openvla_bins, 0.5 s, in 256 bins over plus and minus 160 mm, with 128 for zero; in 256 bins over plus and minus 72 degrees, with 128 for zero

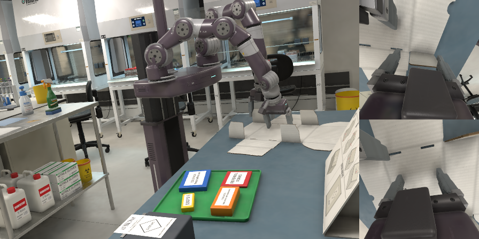R 432 25 1540, 33 81 47, 79 3 -61, 87. L 381 -20 1653, 6 96 29, -80 -12 58, 94. Base. Camera 461, -14 -96 -23

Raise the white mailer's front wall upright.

128 128 128 128 128 128 238 133 114 119 127 128 127 254 128 128 128
